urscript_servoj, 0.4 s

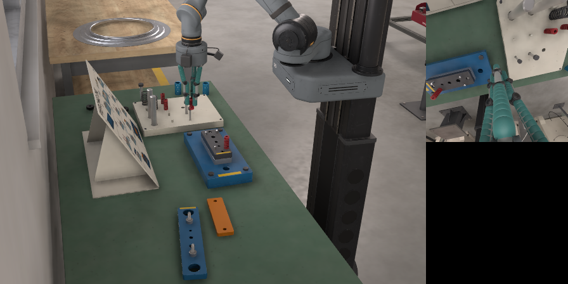R joints -52 91 36 116 -7 31 -83, 421 -89 136, 1 0 -100, 57 -82 1, 14. Torso joints 854. Base. Camera 685 1518 879, -18 -86 -48, -98 20 1
servoj([-0.9117, 1.5945, 0.6338, 2.0266, -0.1214, 0.5476, -1.4424])
rq_move(226)
set_torso([0.854])
set_base([0.000, 0.000, 0.0000])

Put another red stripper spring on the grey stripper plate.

servoj([-1.1737, 1.6902, 0.5512, 2.2374, -0.0822, 0.4082, -1.2427])
rq_move(236)
set_torso([0.853])
